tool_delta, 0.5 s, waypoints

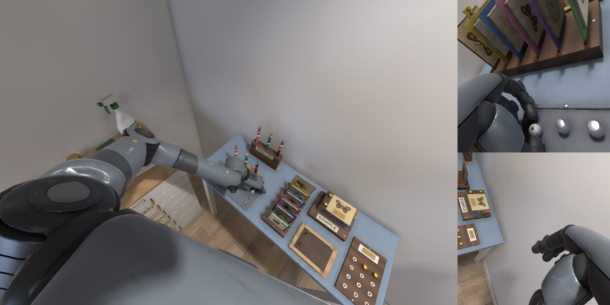R 708 197 -139, 1 96 -28, 13 28 95, 96, tips 17 -13 122, 29 106 123, 6 107 125, -18 107 121. L 122 753 329, 0 100 1, -100 0 7, 11, tips 17 -28 107, 26 -65 109, 6 -44 75, -13 -40 67. Base. Head 22 53. Camera 1558, 0 80 60, 100 0 0

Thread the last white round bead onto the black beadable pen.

R500500500t500500500i500500500m500500500r500500500 L500501503500500500493t500495500i500505500m500500500r500500500 B500500500 E500500
